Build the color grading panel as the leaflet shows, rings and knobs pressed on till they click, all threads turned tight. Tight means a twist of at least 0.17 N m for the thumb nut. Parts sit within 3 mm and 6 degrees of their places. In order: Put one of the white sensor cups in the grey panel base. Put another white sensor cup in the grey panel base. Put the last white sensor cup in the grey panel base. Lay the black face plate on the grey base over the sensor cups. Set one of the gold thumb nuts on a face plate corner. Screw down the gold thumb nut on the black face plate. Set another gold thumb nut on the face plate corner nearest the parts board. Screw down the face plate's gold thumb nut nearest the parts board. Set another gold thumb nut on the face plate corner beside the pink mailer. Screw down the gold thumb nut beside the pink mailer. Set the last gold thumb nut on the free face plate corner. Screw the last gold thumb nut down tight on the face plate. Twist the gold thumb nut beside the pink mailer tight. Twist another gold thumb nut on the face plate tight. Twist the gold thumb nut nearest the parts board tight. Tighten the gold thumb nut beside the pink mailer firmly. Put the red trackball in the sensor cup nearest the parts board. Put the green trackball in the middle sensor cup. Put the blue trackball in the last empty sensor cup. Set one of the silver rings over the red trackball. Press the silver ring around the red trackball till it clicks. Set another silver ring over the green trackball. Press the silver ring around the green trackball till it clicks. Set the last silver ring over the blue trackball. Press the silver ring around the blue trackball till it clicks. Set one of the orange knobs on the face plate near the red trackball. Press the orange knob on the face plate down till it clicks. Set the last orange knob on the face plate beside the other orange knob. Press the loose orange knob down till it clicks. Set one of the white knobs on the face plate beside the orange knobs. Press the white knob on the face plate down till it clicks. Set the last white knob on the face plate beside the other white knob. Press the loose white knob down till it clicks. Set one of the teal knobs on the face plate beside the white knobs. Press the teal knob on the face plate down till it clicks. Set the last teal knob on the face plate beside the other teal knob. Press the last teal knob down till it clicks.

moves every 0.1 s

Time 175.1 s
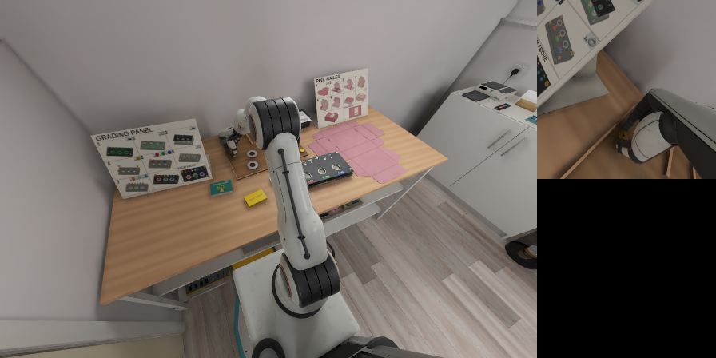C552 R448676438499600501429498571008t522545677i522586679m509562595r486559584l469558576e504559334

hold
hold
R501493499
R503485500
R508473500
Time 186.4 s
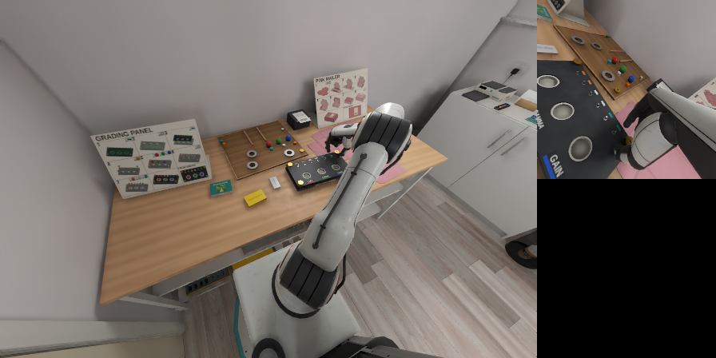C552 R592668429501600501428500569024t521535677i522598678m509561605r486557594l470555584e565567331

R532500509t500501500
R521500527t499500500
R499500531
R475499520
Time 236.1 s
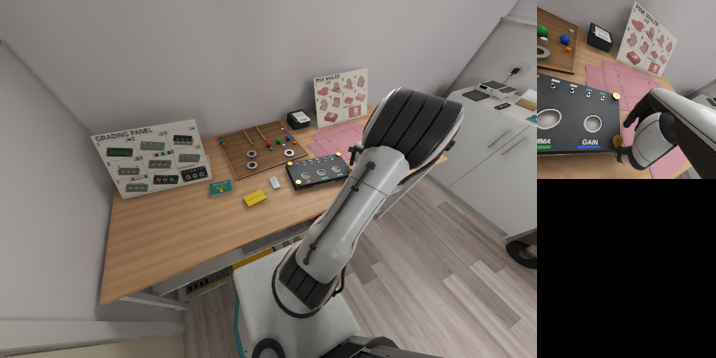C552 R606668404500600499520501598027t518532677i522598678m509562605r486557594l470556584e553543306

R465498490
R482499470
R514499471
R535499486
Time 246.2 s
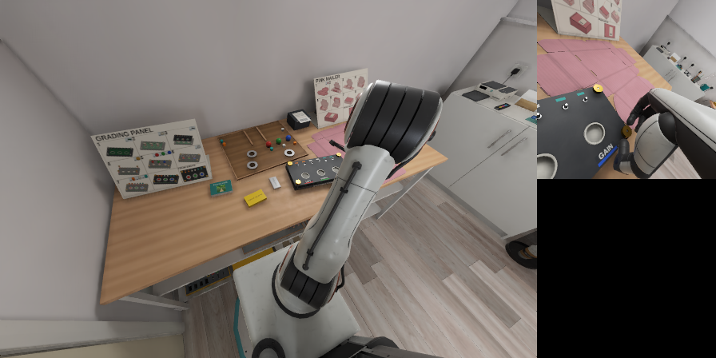C552 R605675397500600500577500564020t524538655i524595657m509562605r486557593l470555585e545541307

hold
Rt500503500i500497500
Rt501505500i501495500
Ri501495500
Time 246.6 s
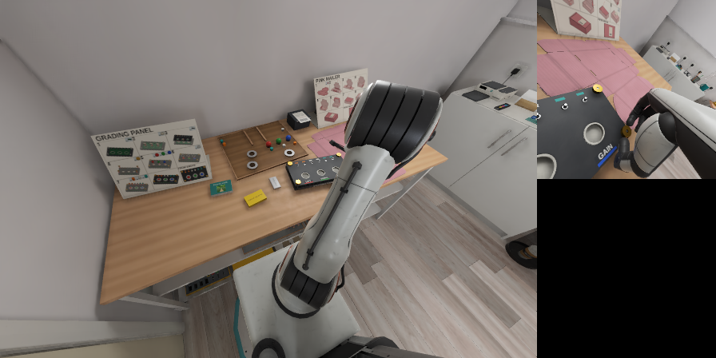C552 R605674397500600500577500564014t524541655i525592657m509562605r486557593l470555585e545541307

Rt500503500i500494500
Ri500499499
Rt500502500i500500499
Rt500503500
Rt500503500
Rt500501499i500496499
Rt501508496i502489495m500500497r500501497l500500497
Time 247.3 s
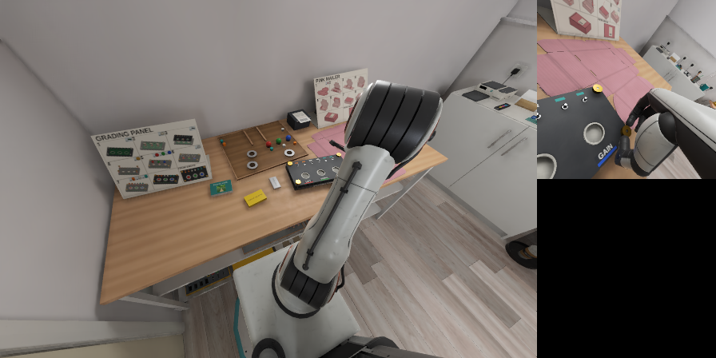C552 R605674397500600500577500564010t524545655i524591657m509562605r486557593l470555585e545541307

Rt502517492i504481491m500499495r500500496l500500496
Rt503523489i505476487r500500496l501501496
Rm500500495r500500496l501501496
Rt503523489i504475486m500500495r500500496l501501497
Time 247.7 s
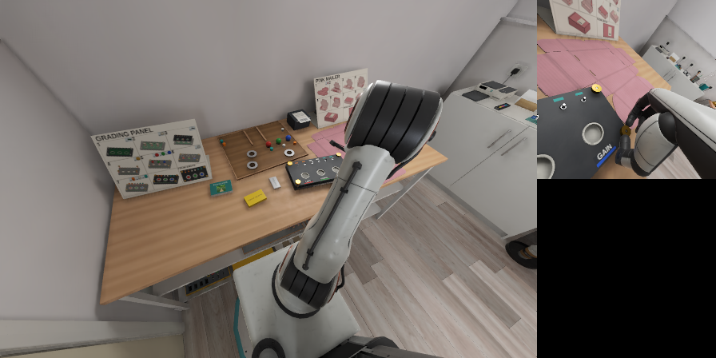C552 R606674397500600501577500563008t524546654i526590657m509561599r486557588l470556579e544541307

Rm500500496r500501496l500501497
Ri504479489m500500496r500501496l500501497
Rm500500496r500501496l500501497
Rm500500496r499501496l500501497
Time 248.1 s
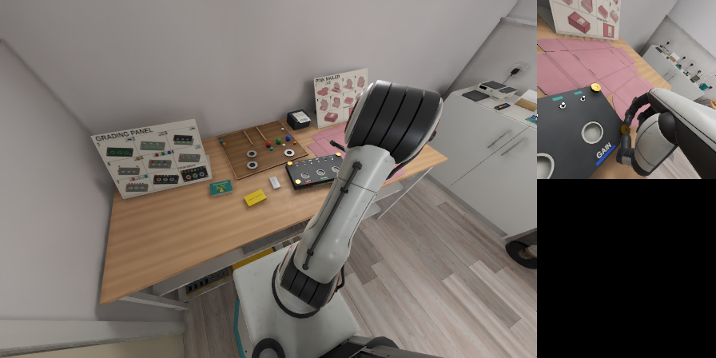C552 R606675397500600500577500563003t522549653i534586655m509561593r486558583l470558575e544541307

Rm500501497l500501497
Rt507520490m500502498r499502498l500501498
hold
Rt509520490m500502498r500502499
hold
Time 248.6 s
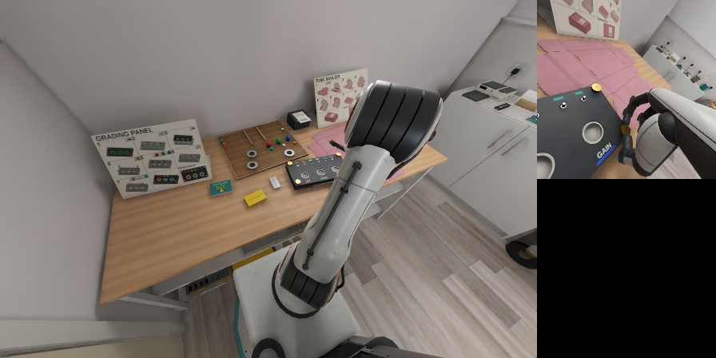C552 R605674397500600500577500564004t520550653i535585655m509564589r486560580l469559572e545541307

hold
Rt505511495i495486493
Rt499500500i500499500m500499501r500499500
Rt500499500i501500500
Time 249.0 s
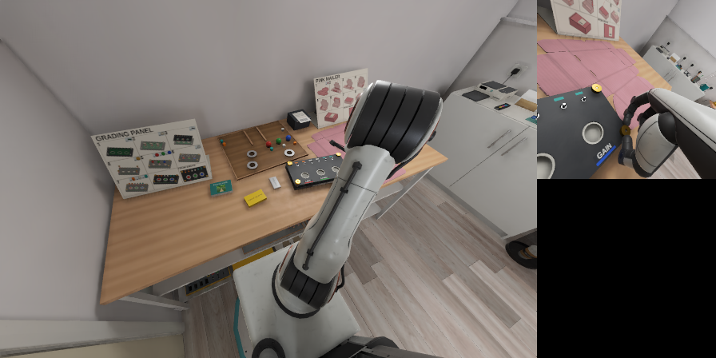C552 R605674398500600500577500564006t519548654i535586656m509564589r486560580l469559572e545541307

Rt500499500i501501500
Rt501499499i501502499
Rt501498500i500503500m500500501r500500501l500500501
Rt503491502i497509500m500499507r500497504l500499502
Rt503491501i492508501m500498510r500498508l501497507
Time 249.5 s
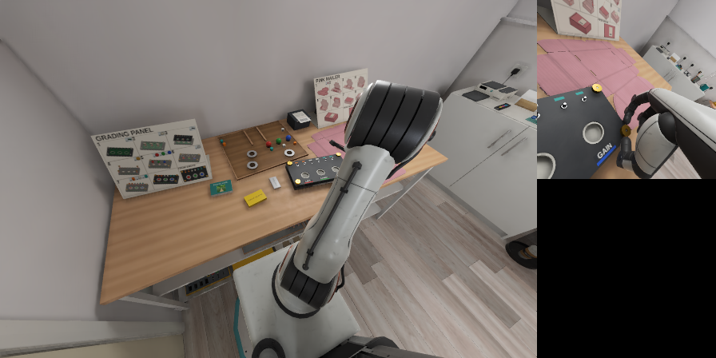C552 R605674398500600500577500564016t522541655i533594656m509562594r486557583l469558574e545541307

Ri492504501m500498510r500499506l501498504
Rt501499500m500500508r500500504l501498507
Rt501500500i497499500r500500503l501499506
Ri497500500m500501503r500500503
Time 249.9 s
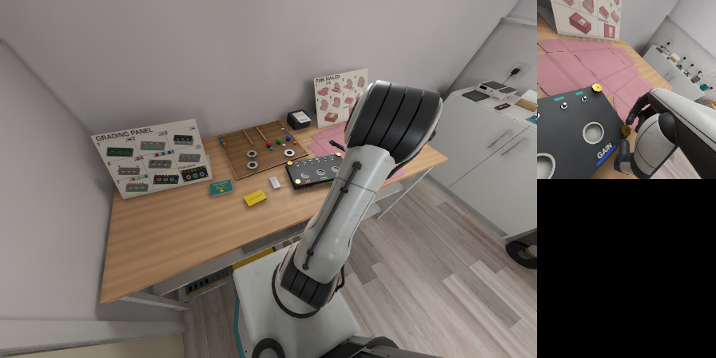C552 R605674398500600500577500564020t523538654i526595656m509562604r486557589l470555583e545541307

Rr500500503
Rr500500503l500500501
R499497499r500500503
R499493499
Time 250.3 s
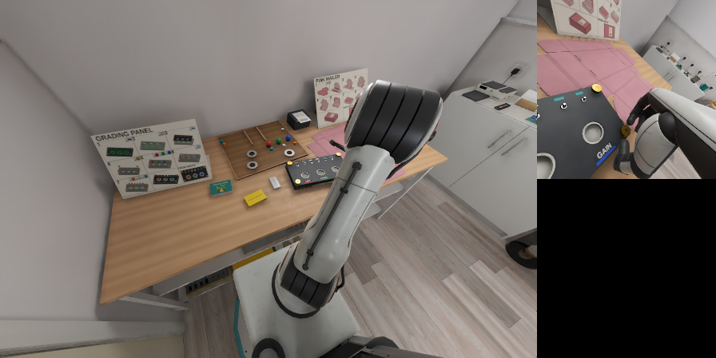C552 R605674397500600500577500564020t524538654i524596657m509562605r486557593l469555584e544540306

R499485499
R499476499500501500500
R499476500500503500500
R499486500500504500500
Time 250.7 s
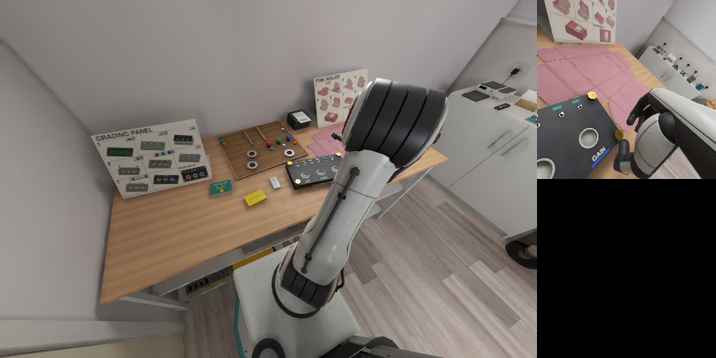C552 R605665398500600501579500561020t524538654i524596657m509562605r486557594l469555584e542538302

R500498501499504500500
R500505500499503500500
R499507500
hold
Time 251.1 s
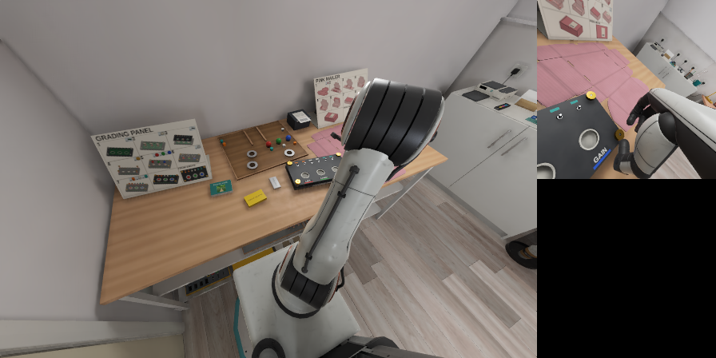C552 R605667398500600500581500558020t524538654i524596657m509562605r486557594l469555584e542539304

hold
R500499499
hold
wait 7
R499504500
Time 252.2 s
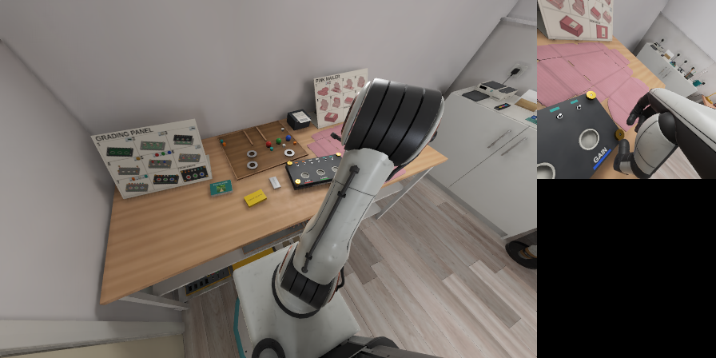C552 R605667398500600500581500559020t524538654i524596657m509562605r486557594l469555584e542539304

R499508501
R499511501501501500500
R499512500
R499512499
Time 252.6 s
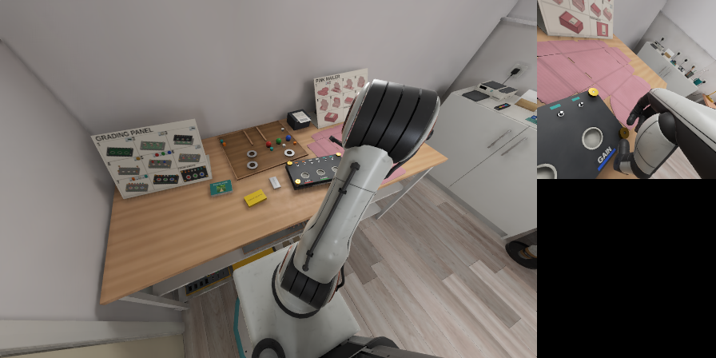C552 R605673398500600500582500558020t524538654i524596657m509562605r486557594l469555584e543540306

R499509499
hold
R499501499
hold
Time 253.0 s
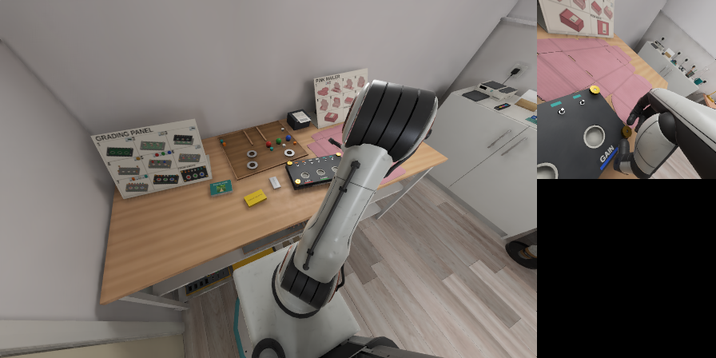C552 R605674398500600500582500558020t524538654i524596657m509562605r486557594l469555584e544541308

Rt500503500i500497500
Rt501505500i501495500
Ri501495500
R500499500i500495500
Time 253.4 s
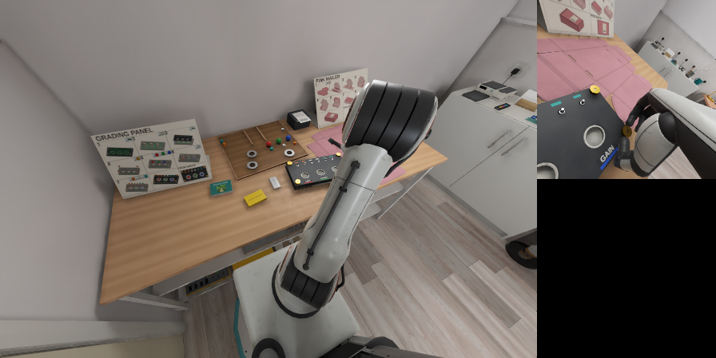C552 R605674398500600500582500558013t524542654i525591657m509562605r486557594l469555584e544541308

Rt500501500i500495500
R500499499t500502500i500500499
Rt500503500i500501499
Rt500501500i501496499
Rt501508497i502488496m500500497r500500497l501500498
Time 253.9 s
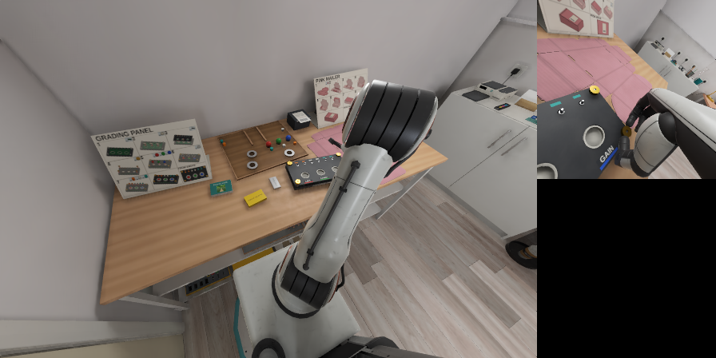C552 R605674398500600500582500558011t525544655i525590657m509562605r486557594l469555584e544541308

Rt502517492i504480491m500500495r500500496l501501496
Rt502523488i504478487r500500496
Rt502522489m500500495r500500496l501501496
Rt503523490i504478489m500500496r500500496l501501497
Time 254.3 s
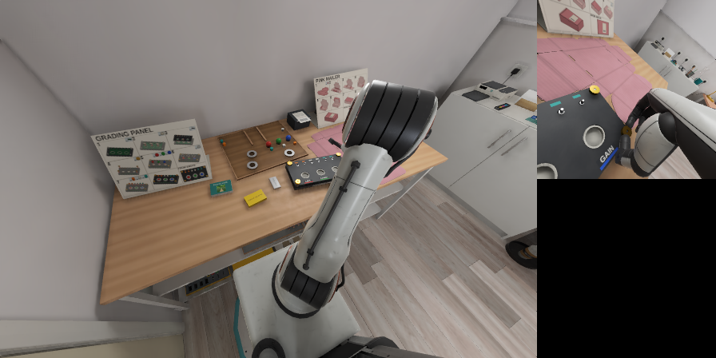C552 R605675398500600500582500558006t524546653i525585655m509562599r486557589l470557580e544541308

Rm500500496r500501496l501501497
Rt503523489m500500496r500501496l500501497
Ri505478488m500500496r499501496l500501497
Rm500500496r499501496l500501497
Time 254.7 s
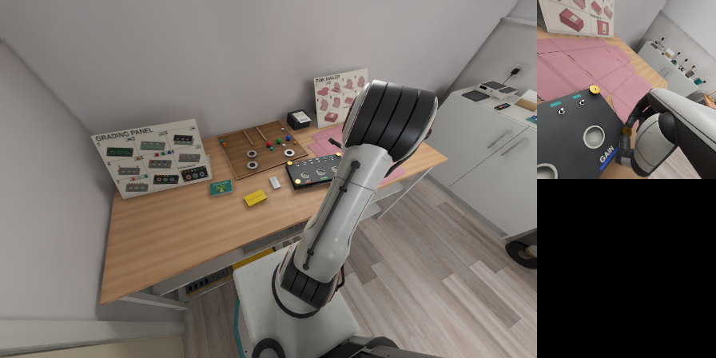C552 R605674398500600501582500558006t524546654i525585656m509562593r486558583l470558575e544541308

Rm500501496l500501497
hold
Rm500501498r500502498l500501499
hold
hold
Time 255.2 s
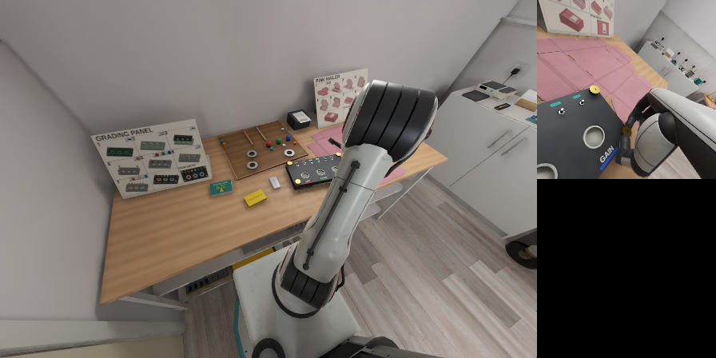C552 R605674398500600501582500558007t524546654i525585656m509564589r486560580l469560572e544541308

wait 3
R500499499
hold
hold
R500499499500508500500
R499499499500516500500
R499499499500519499500
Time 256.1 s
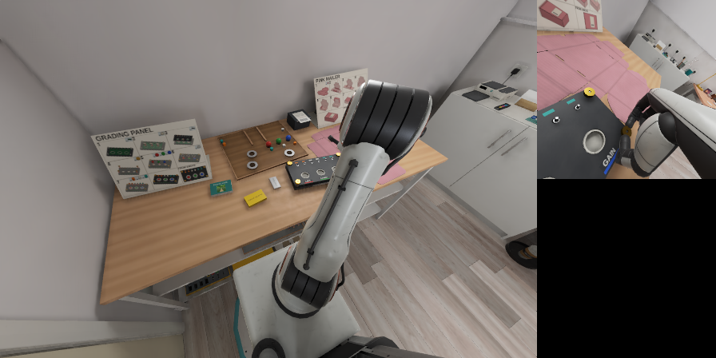C552 R605674398500600501589500545006t524547654i525585656m509564589r486560580l469560572e543541309

R499499499499518499500
R499499499499516500500
R499499499500513500500
R499499498500512500500
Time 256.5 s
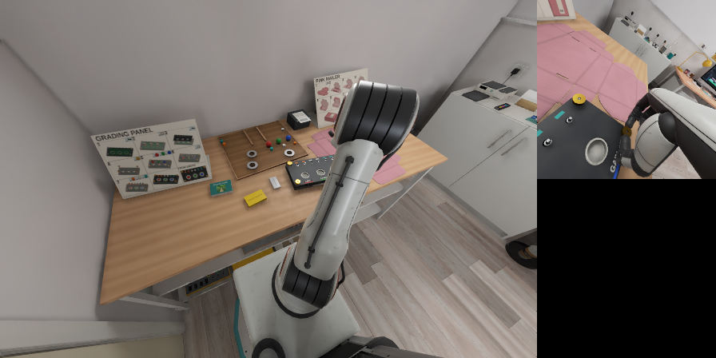C552 R605674398500600501597499523006t524547654i525585656m509564589r486560580l469560572e542543313

R499499499500512500500
R499499499500512500500
R499499499499512500500
R499499499499512500500
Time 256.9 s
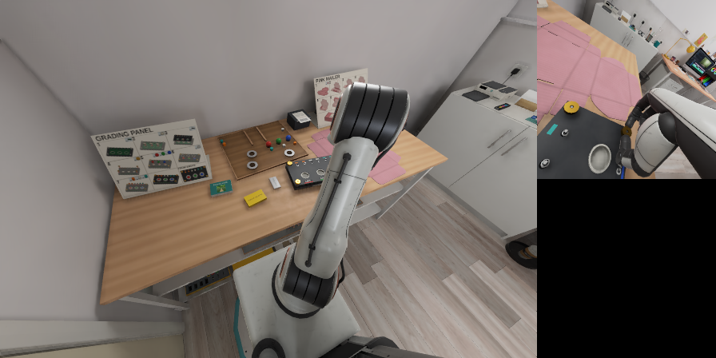C552 R604675398500600500600500505006t523547654i526585656m509564589r486560580l469560572e542545316

R499499499500512500500
R499499499500512500500
R499499499500512500500
R499499499500511500500
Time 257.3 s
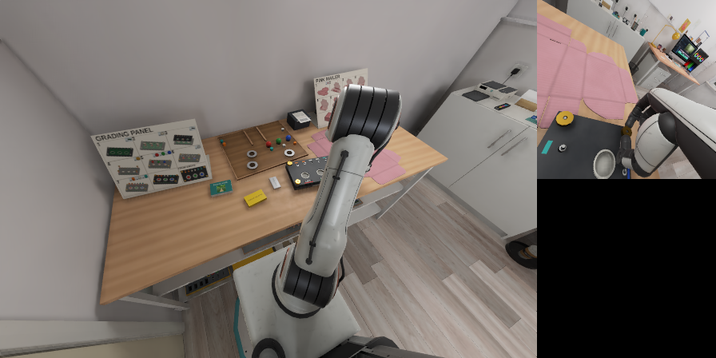C552 R604675398500600500599500487006t523547654i526585656m509564589r486560580l469560572e542547320

R499499499500512500500
R499499499500512500500
R498499499500512500500
R498498499500512500500t506523489r499501499
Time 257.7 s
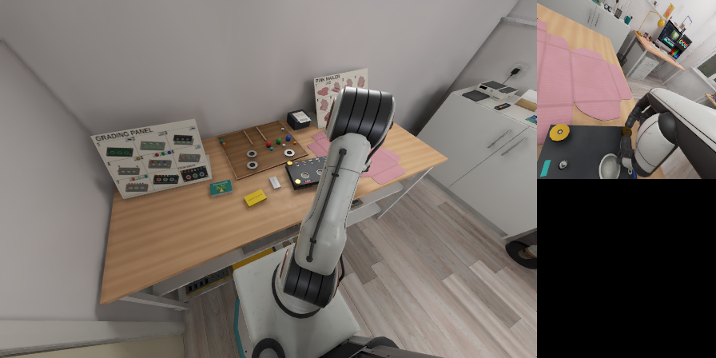C552 R604675398501600501595500469006t522547654i526585656m509564589r486560580l469560572e542550323

R499499499500512500500
R499499499500512500500
R499498499500512500500
R499499499500512501500
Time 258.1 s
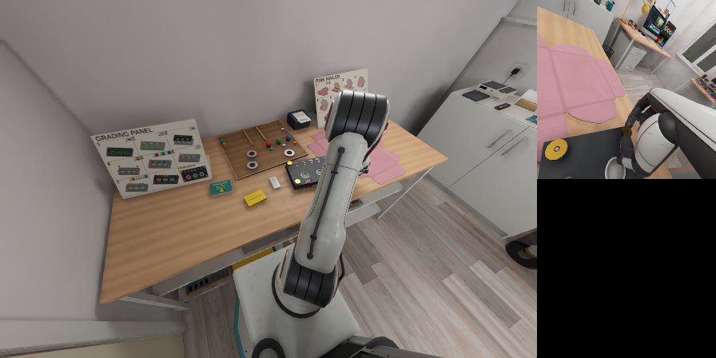C552 R604675398501600500588500453006t522547654i526585656m509564589r485561579l469560572e543553327

R499499499500512501500
R499499499500512500500
R499498499500512500500t508523488r500501500
R499499499500509500500
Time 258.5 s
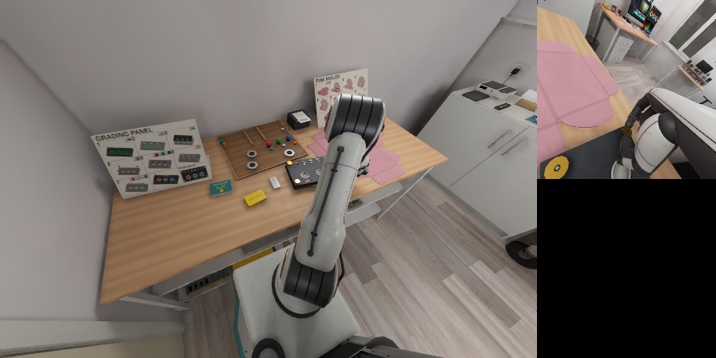C552 R604675398500600500579500438006t522547654i526585656m509564589r486561579l469560572e545556331

R499499500500506500500
R499498500500504500500
R499499499500504500500
R499499499500505500500
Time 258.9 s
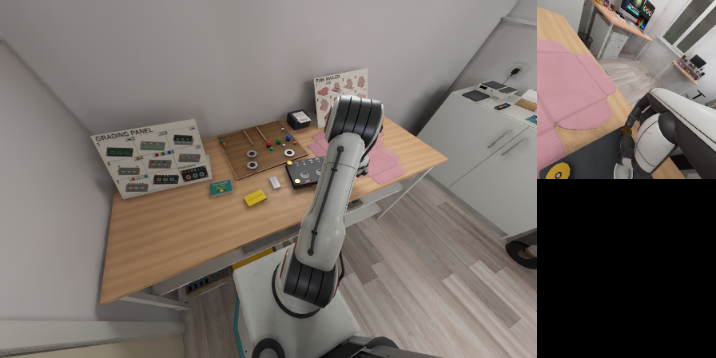C552 R603675398500600500575500434006t522547654i526585656m509564589r486561579l469560572e545558332

R499499499500500500500
hold
hold
hold
hold
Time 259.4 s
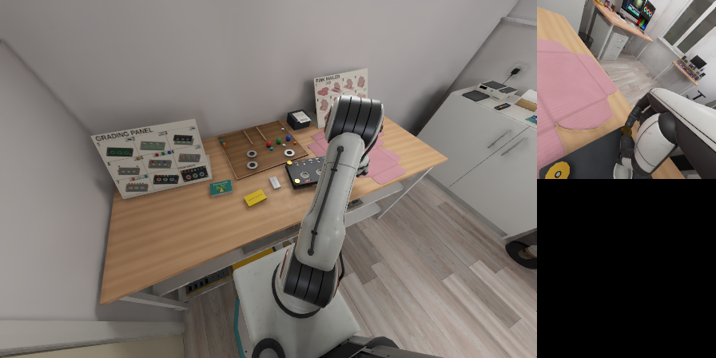C552 R603675398500600500576500435006t523547654i526585656m509564589r486561579l469560572e545558332

R500498499500504500500
R501497500500507500500
R501497500500509501500
R500498500500509500500
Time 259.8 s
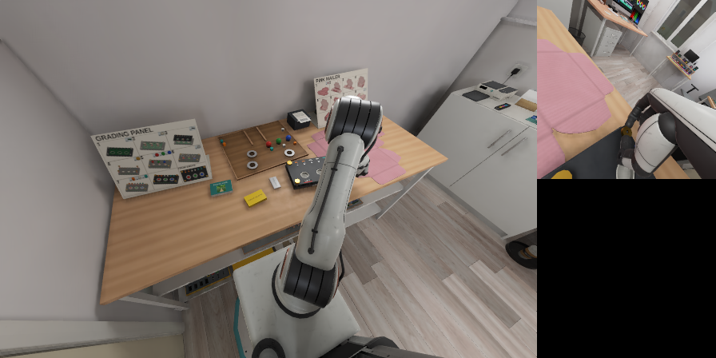C552 R603674398500600500569500428006t522547654i526585656m509564589r486561579l469560572e546559333

R500498499500509500500
R500497499500509500500t509523488
R500498499500507500500
R500499499500497500500
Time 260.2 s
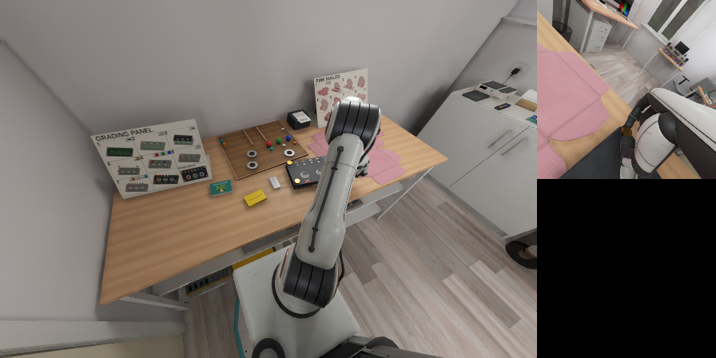C552 R603675398500600500562500422006t522547653i526585656m509564589r486561579l469560572e547562335

hold
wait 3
Rt505513494i502488494
Rt500501500i500498500
Rt500499500i500501500
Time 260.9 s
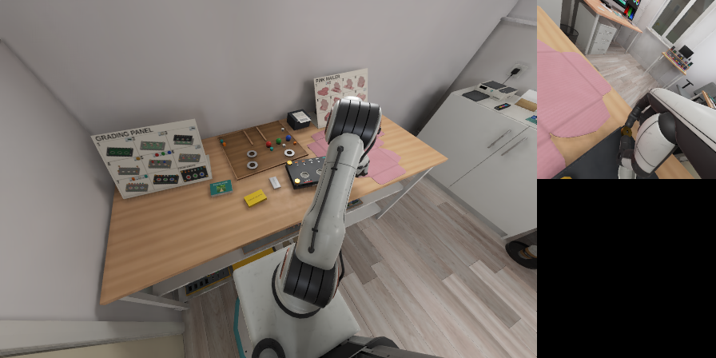C552 R604675398500600500566500425008t523545654i526585656m509564589r486561579l469560572e547561335

Rt501499500i500501500
Rt501499499i500502499
Rt501498499i500502499
R499499499t501493500i499508500m500499505r500499502l500499502
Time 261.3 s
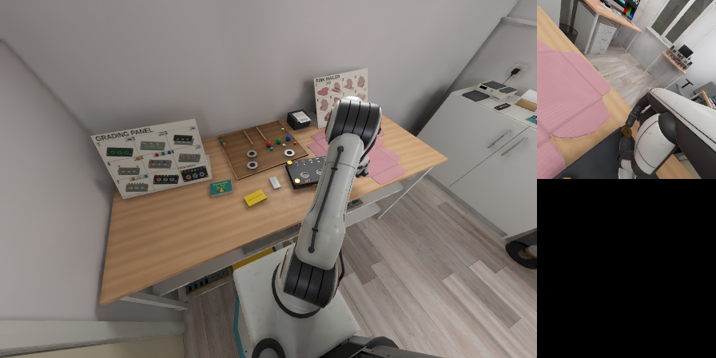C552 R604674398500600500565500424012t523542653i526589655m509563589r486561580l469560573e547561335

Rt501493501m500498510r500499505l501497507
Rt501497501i499505501m500498511r501495507l500498504
Rm500500509r500498508l501498506
Rm500501506l500500504
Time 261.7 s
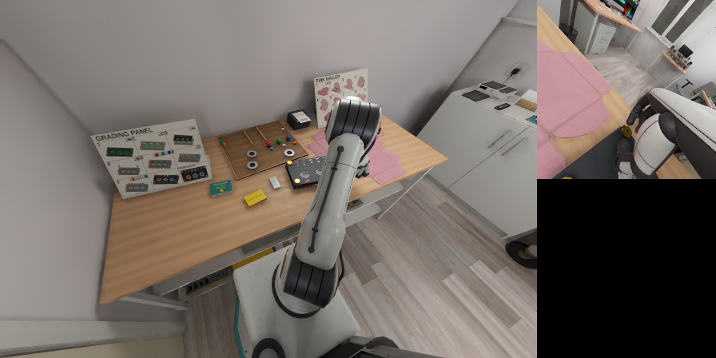C552 R603674398500600500565500424019t524538654i525595657m509562602r486557589l469557580e547561335

Ri499500500r500501505l501500502
Rm500500502r500500503l501500502
Rr500500503
R500497499r500499502l500500502
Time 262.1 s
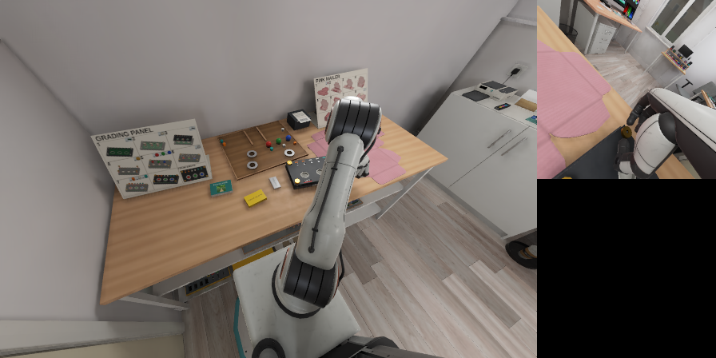C552 R603674398500600500565500424019t524538654i524595657m509562605r486558593l470557583e547561335

R499492499l500499502
R499487501500498500500
R498483505500495500500
R498481509500490500500
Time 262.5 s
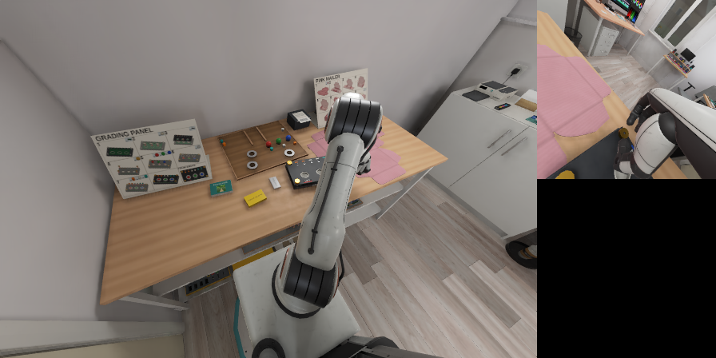C552 R603669400500600500569500428019t524538654i524595657m509562605r486557594l469556584e546559333

R497482512500486500500
R496484516501483500500
R495487521501482500500
R494490524500482500500
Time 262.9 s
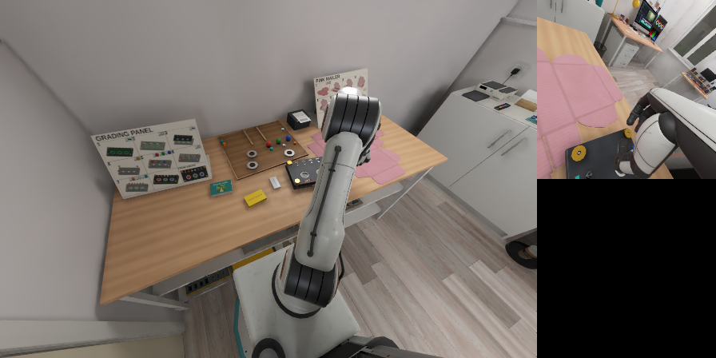C552 R601663408500600500586500448019t524538654i524595657m509562605r486557594l469556584e543556331

R494494526500482500500
R494498528501481500500
R494500527501481500500
R494502525501482500500
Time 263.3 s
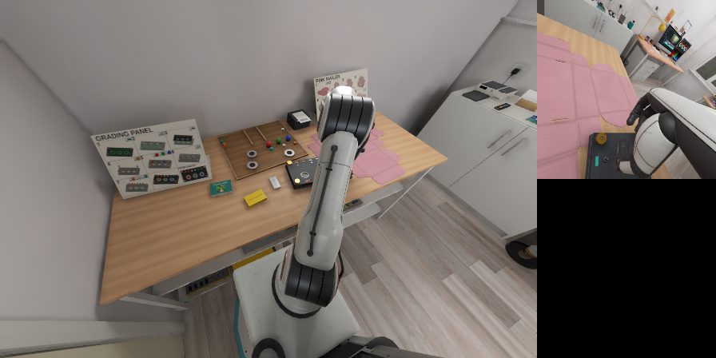C552 R599662420500600499597500474019t524538654i524595657m509562605r486557594l469556584e541557333

R495504522502482500500
R496506517502481500500
R497506512502481500500
R498506507501484500500
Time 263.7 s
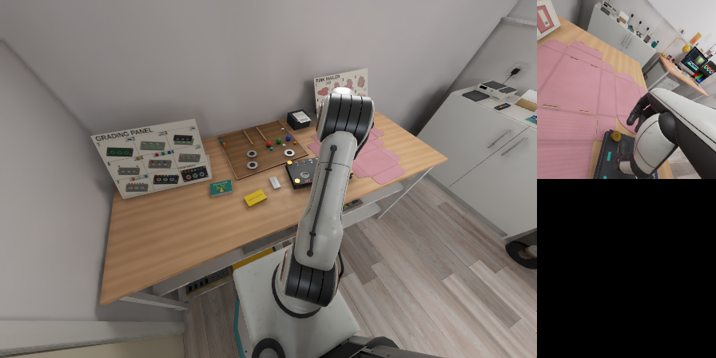C552 R597665427500600499600500502019t524538654i524595657m509562605r486557594l469556584e540556332

R499506504501487500500
R499504501501492500500
R499501499502497500500
hold
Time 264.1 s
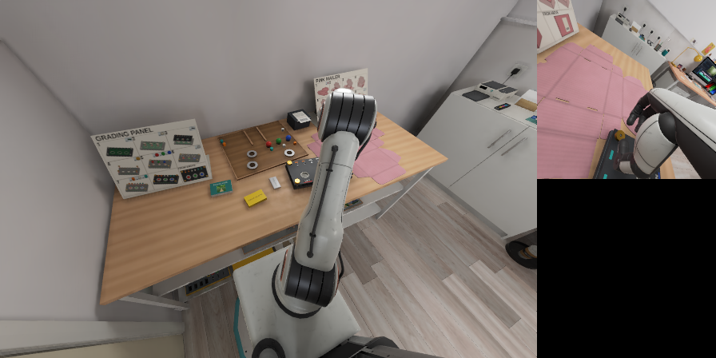C552 R597667428500600500599500512019t524538654i524595657m509562605r486557594l469556584e540555331

hold
R500499499500500500500
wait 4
R501495498500501500500
R501491498500503500500
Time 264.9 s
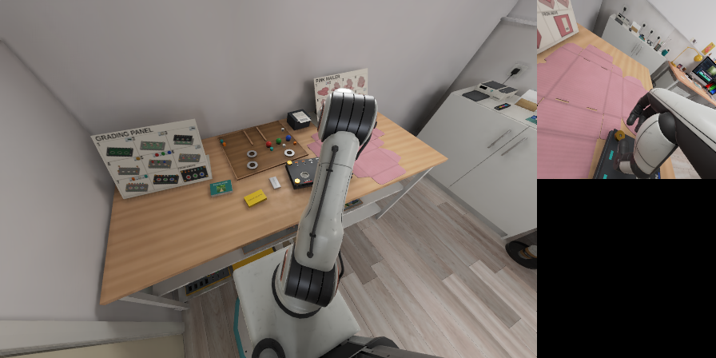C552 R597666428500600500599500511019t524538654i524595657m509562605r486557594l469556584e540555331

R501494498500504500500
R500502497500504500500
R500507497500503500500
R499507498500502500500
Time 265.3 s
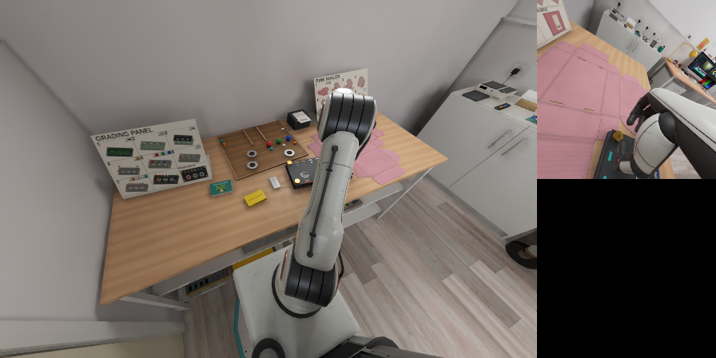C552 R598667428500600500600500506019t524538654i524595657m509562605r486557594l469556584e541556331

R499504499
R500501499500501500500
hold
hold
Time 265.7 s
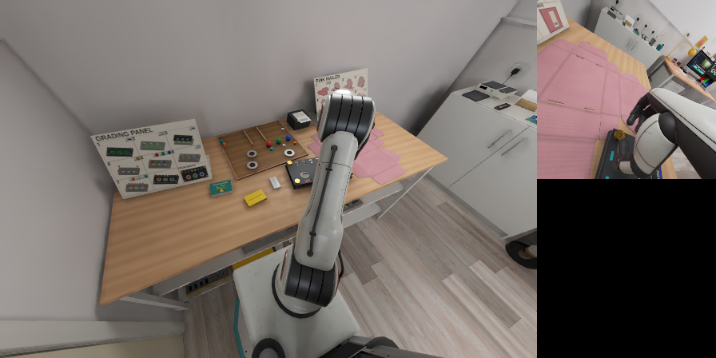C552 R598668428500600500600500504019t524538654i524595657m509562605r486557594l469556584e541557332

R499499499
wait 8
R500503499
R499507500500499499500
R499510499
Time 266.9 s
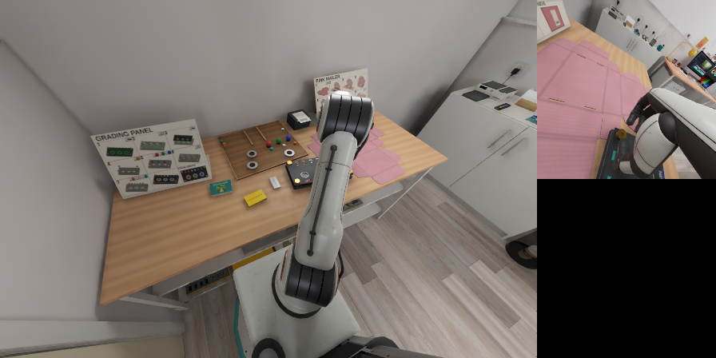C552 R598670428500600500600500505019t524538654i524595657m509562605r486557594l469556584e541557333

R499511499
R500511499
R500508499
R500503499
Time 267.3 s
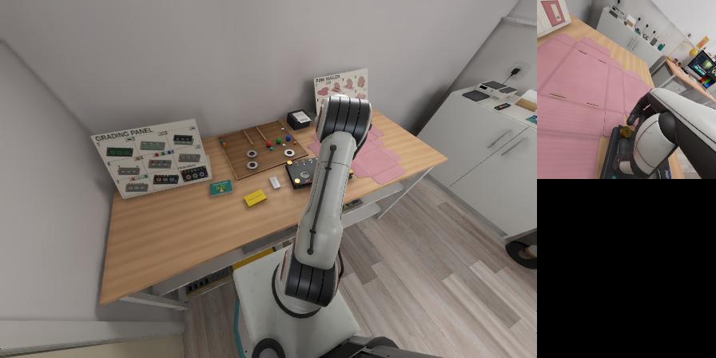C552 R598675428500600500600500505019t524538654i524595657m509562605r486557594l469556584e541559335

hold
Rt500502500i500497500
Rt500505500i500495500
Ri500495500
Ri500495500
